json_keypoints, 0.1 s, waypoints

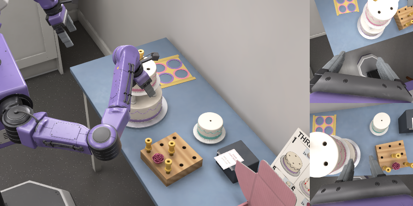R 553 -175 244, 41 6 -91, 14 -99 0, 46. L 376 147 334, 32 -16 -93, -44 -90 1, 94. Base. Camera -41 -1410 1474, 33 65 -69, 89 -45 1
{"right": {"points": [504.5, -182.3, 353.2, 548.7, -142.9, 243.8, 557.7, -207.8, 243.7]}, "left": {"points": [337.5, 167.1, 445.5, 351.3, 96.2, 334.0, 401.3, 198.7, 333.3]}, "base": [0.0, 0.0, 0.000]}

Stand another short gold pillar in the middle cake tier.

{"right": {"points": [483.1, -248.4, 323.7, 526.6, -209.9, 213.7, 534.9, -274.9, 213.8]}, "left": {"points": [338.4, 167.9, 445.2, 352.2, 96.8, 333.8, 401.7, 199.5, 332.7]}, "base": [0.0, 0.0, -0.001]}
